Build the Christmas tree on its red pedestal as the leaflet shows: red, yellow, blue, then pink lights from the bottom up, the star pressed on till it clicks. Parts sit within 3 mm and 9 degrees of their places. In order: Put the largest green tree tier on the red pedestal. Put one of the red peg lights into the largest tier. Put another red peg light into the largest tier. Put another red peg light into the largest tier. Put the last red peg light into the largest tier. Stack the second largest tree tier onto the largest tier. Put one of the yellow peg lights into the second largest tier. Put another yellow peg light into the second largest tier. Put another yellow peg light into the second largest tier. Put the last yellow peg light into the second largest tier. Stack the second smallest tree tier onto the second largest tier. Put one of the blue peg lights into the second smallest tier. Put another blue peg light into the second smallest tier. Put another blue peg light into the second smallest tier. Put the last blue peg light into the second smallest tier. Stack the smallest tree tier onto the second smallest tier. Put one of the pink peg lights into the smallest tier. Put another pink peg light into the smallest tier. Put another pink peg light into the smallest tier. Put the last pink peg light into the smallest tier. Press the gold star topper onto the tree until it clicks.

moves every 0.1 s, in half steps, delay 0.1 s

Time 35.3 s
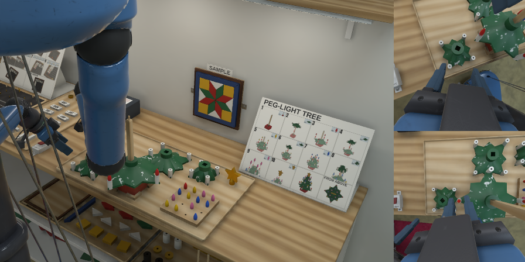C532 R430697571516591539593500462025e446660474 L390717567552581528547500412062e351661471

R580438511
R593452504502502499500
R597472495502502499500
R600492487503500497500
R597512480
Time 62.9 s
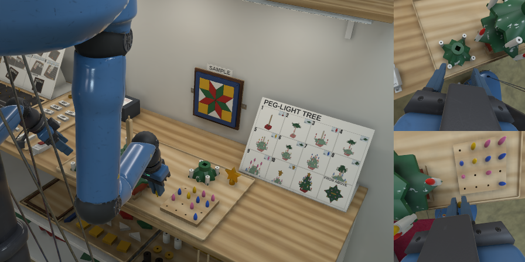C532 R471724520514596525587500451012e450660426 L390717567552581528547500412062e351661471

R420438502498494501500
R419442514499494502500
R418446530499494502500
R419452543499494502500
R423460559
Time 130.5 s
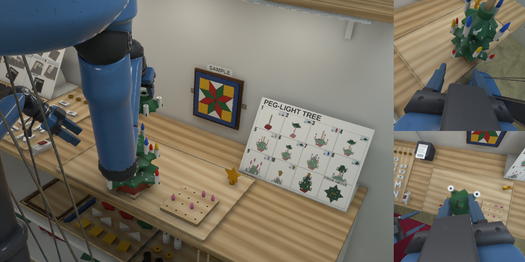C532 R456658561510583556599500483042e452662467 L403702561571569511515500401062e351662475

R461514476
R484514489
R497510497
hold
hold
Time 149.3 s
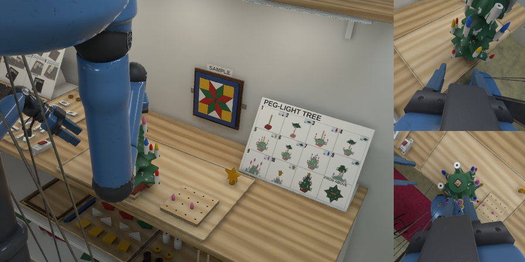C532 R452675544488591539595500530025e454663454 L403702561571569511515500401062e351662475

R572502504496504499500
R588524498494504498500
R592536491494506498500
R588546484496506499500
R582554476496506499500
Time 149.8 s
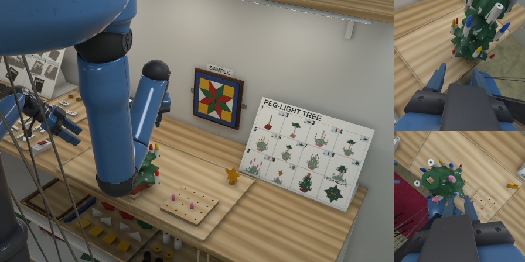C532 R473679543490593535597501526025e455663456 L403702561571569511515500401062e351662475

R572562467497506497500
R565568463497504497500
R557574460495506496500
R551580461494506498500
R542586462496506499500
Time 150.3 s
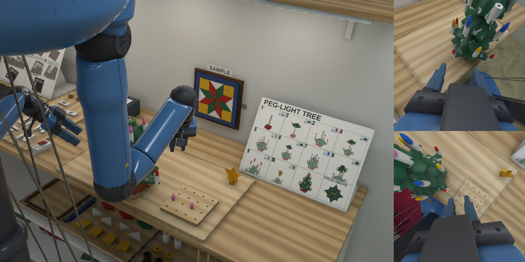C532 R491697534493594532598501521025e453663450 L403702561571569511515500401062e351662475

R535590466497506497500
R530592469497504497500
R526594474497504497500
R520596481494506498500
R517596486494506498500
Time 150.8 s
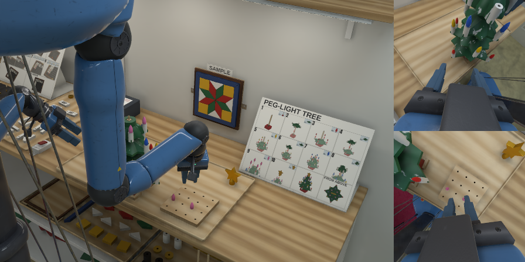C532 R500723525495596529599501517025e451663449 L403702561571569511515500401062e351662475

R510586493497506497500
R503572497
R499548498
R498524499500500500500
R500510500
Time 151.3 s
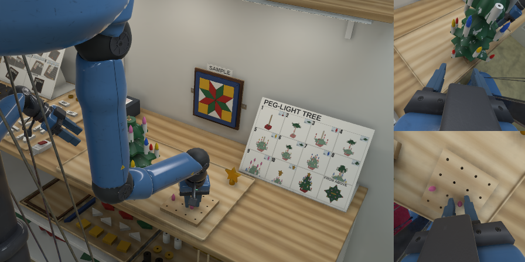C532 R502742524496596527599500513025e453663451 L403702561571570511515500401062e351662475

R500502500
hold
hold
R500500500500500500475
hold
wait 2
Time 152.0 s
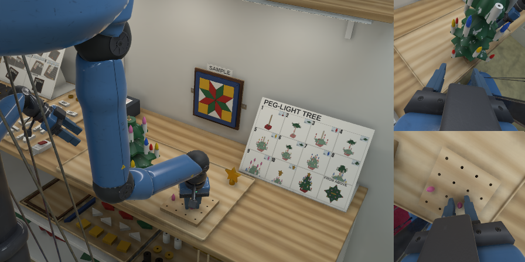C532 R502743524496596527599500513025e453663451 L403702561571569511515500401062e351662475

hold
hold
R500496500
R500486500
R498472499
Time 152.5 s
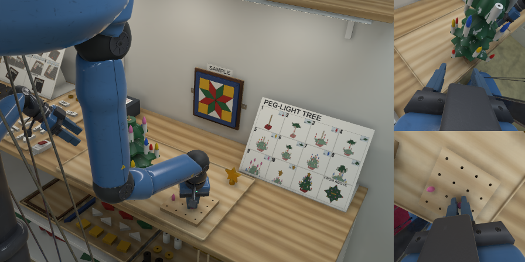C532 R502742524496596527599500513012e453663451 L403702561571569511515500401062e351662475

R499450504
R497430510
R491418522
R486412535
R480412546
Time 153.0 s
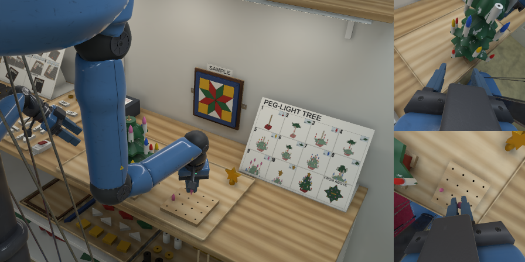C532 R500722529497596527599500513012e453663450 L403702561571569511515500401062e351662475

R476418555 L500500500
R471422563
R466426565
R460432565
R456434566
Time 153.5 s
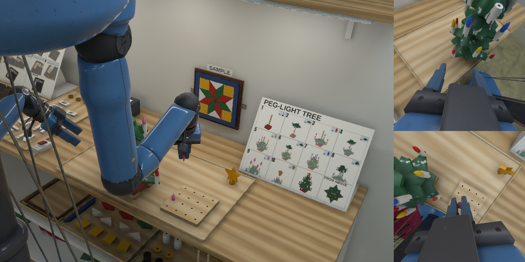C532 R492701546497596527599500513012e458663461 L403702561571570511515500401062e351662475

R452436565
R446440564
R439444559
R431448557
R425454551
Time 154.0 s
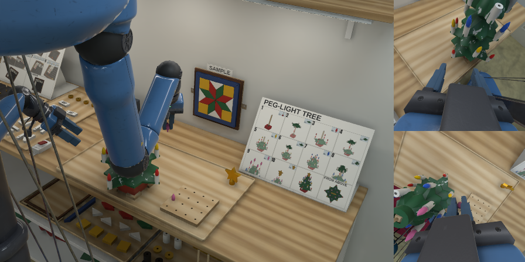C532 R476685563497596527599500513012e460660476 L403702561571570511515500401062e351662475

R417458543
R408466530
R406474516
R413484504
R429494494
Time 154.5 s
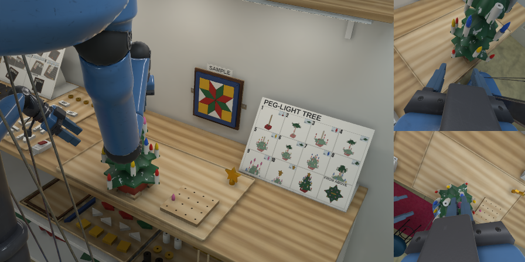C532 R451676570497596527599499513012e453657484 L403702561571570511515500401062e351662475

R457502492
R481506494
R494506498
hold
R500500500
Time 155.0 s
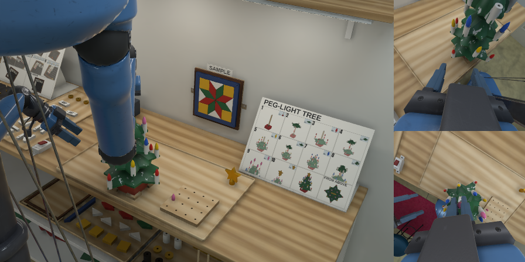C532 R445677569496596527599500513012e451658482 L403702561571570511515500401062e351662475

hold
hold
R502502499
R504506499
R502508499
R500510500
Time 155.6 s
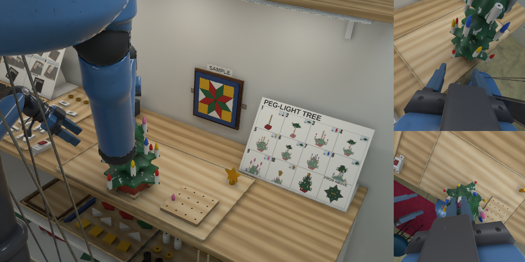C532 R445678569496596527599500513012e452658482 L403702561571569511515500401062e351662475

R500510500
R500510500
R498512499
R498512499
hold
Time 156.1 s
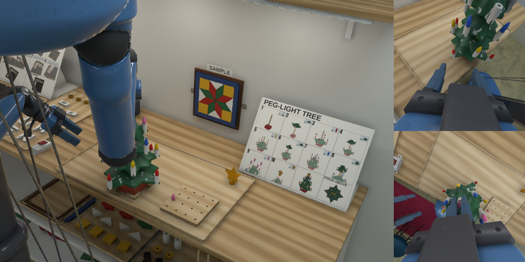C532 R445681569496596527599500513012e452658480 L403702561571569511515500401062e351662475

hold
hold
R500500500500500500513
hold
hold
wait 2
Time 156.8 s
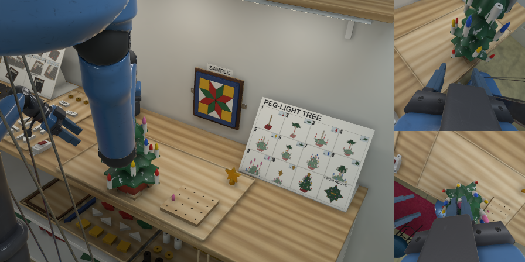C532 R445682569496596527599500513025e452658480 L403702561571569511515500401062e351662475

hold
R501492498
R501476496
R501466496502502501500
R502462499504504501500
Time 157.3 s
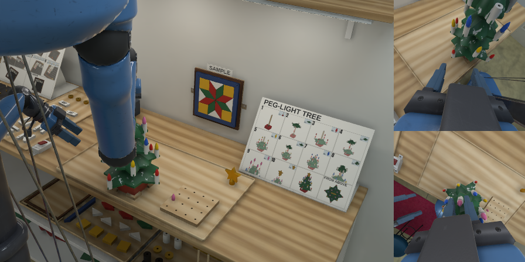C532 R445678568496596528599500513025e452658481 L403702561571569511515500401062e351662475

R513466500506506502500
R529476500506508500500
R549488497508510500500
R570494495510512501500
R584506489510514501500
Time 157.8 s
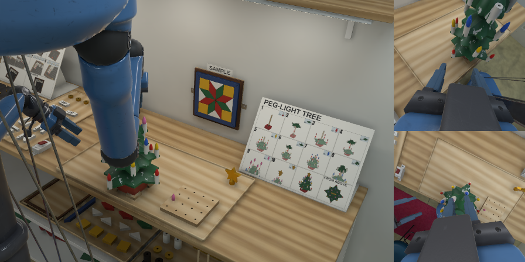C532 R456672568498594535600500504025e455659479 L403702561571569511515500401062e351662475

R593520481513516500500
R591534472513518500500
R581548463511518499500
R569560456511516497500
R556570450509516496500
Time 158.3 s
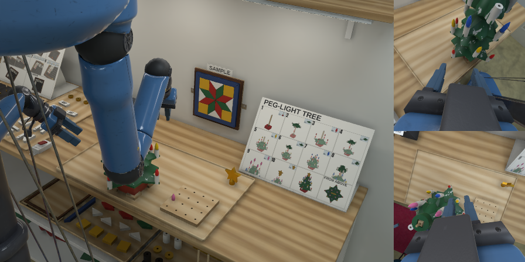C532 R479683559504589545599501489025e457662463 L403702561571569511515500401062e351662475

R542578448507516498500
R530584448507514498500
R519586449507514498500
R511588449505514497500
R506592452505512497500
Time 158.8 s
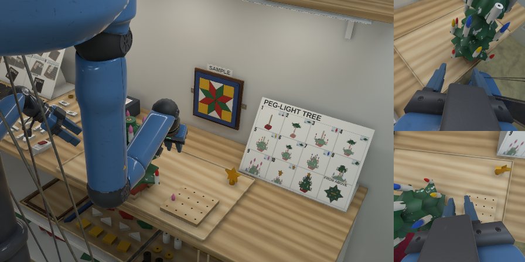C532 R487706545512586549597500475025e450663443 L403702561571569511515500401062e351662475

R501594454504512499500
R497594460502514499500
R496596463502514499500
R497590474502510499500
R500580487500508500500
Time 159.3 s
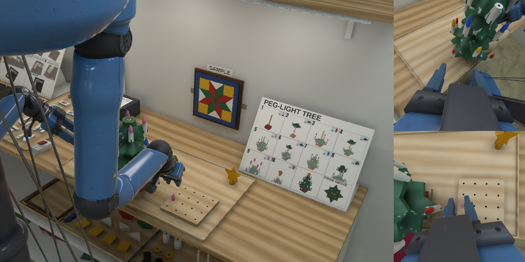C532 R487733535519585550593500464025e447661435 L403702561571569511515500401062e351662475

R499560496
R500536500
R500518500
hold
R498500499
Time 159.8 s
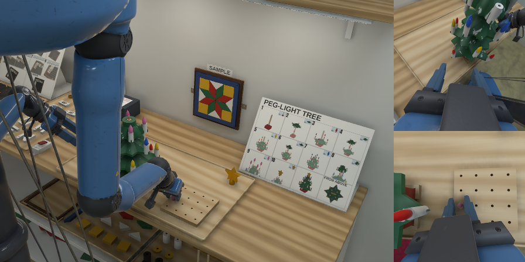C532 R487742535520585549592500462025e448662437 L403702561571570511515500401062e351662475

hold
hold
R500498500500500500475
hold
R500500500
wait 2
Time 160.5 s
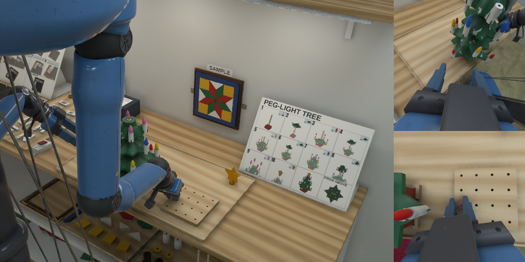C532 R487742534520585549592500462012e448662437 L403702561571569511515500401062e351662475

hold
R500492500
R500480500
R496460499500502500500
R491438495
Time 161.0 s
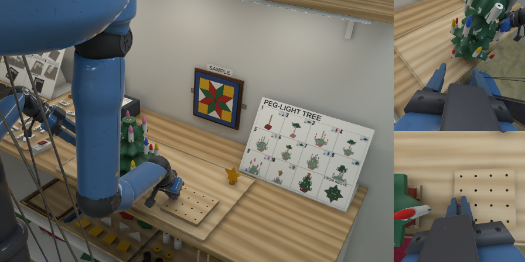C532 R487739534520585549592500462012e447662435 L403702561571569511515500401062e351662475

R479424488500504500500
R461420478500504500500
R447420474501504498500
R439424474500506500500
R433428479
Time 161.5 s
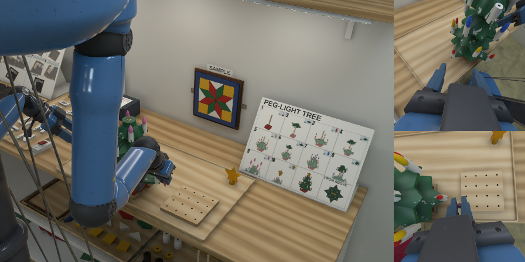C532 R477718529523585548591500458012e448658422 L403702561571569511515500401062e351662475

R429428486500504500500
R428430491500504500500
R427430500499504502500
R428430510499506502500
R429430523500506500500
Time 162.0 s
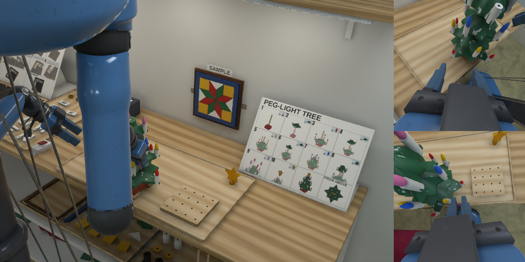C532 R458698526524585547589500454012e461658423 L403702561571569511515500401062e351662475

R433430537500504500500
R438432549500504500500
R446438564500506500500
R455446575500506500500
R467458578500504500500
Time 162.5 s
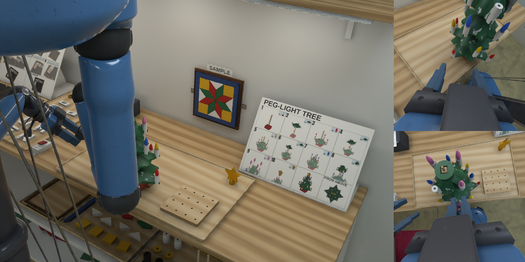C532 R441679539527584546586500449012e454663450 L403702561571570511515500401062e351662475

R479476573500504500500
R490492555500504500500
R496506528
R500510508501502502500
hold
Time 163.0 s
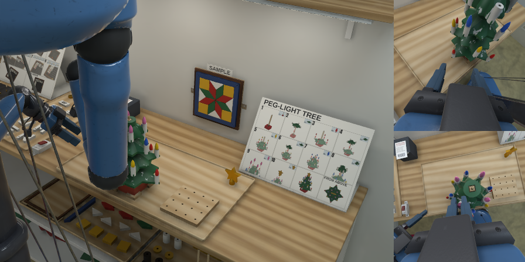C532 R437676554529585545584500447012e449662462 L403702561571569511515500401062e351662475

hold
R500500500
hold
hold
hold
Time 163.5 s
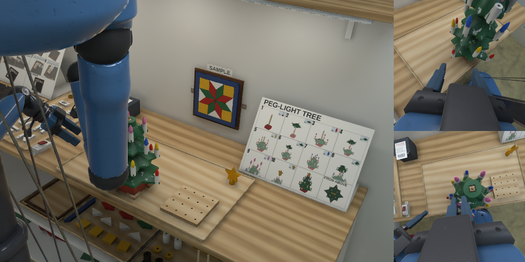C532 R437676554528585545584501446012e449662462 L403702561571569511515500401062e351662475

R500500500
hold
hold
R500502500
R502506499
R502508499
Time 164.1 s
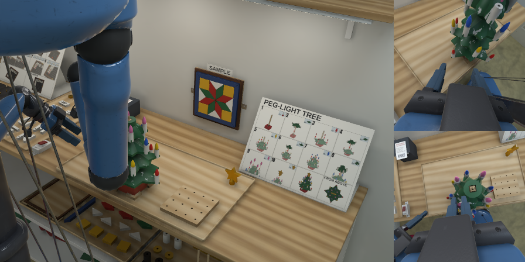C532 R437677554528585545584501446012e449662462 L403702561571569511515500401062e351662475

R501510498
R500510500
R500510500
R500512500
R499512502
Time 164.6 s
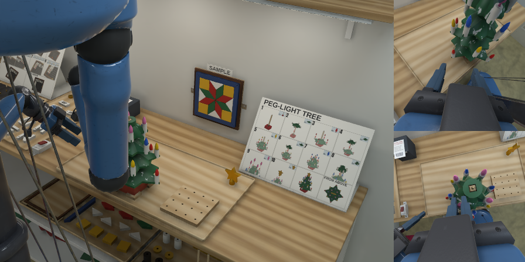C532 R437680554528585545584501446012e450663460 L403702561571569511515500401062e351662475

hold
hold
hold
hold
R500500500501500498513
hold
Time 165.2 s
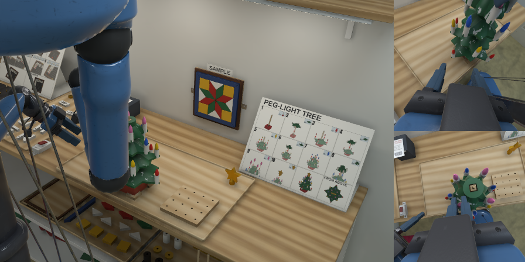C532 R437681554529585545584500446012e450663460 L403702561571569511515500401062e351662475

hold
hold
hold
hold
R501492496
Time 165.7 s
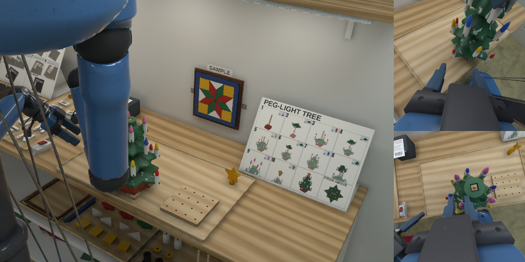C532 R437681554529584545584500446024e450663460 L403702561571569511515500401062e351662475

R500476494
R502460494
R508450494
R530452498
R563464506501500498500
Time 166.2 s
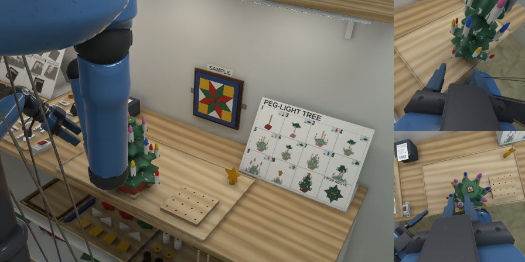C532 R440671553529584545584500446025e449662463 L403702561571569511515500401062e351662475

R588480513
R602494513502500499500
R605504512
R603510511503500497500
R601518511
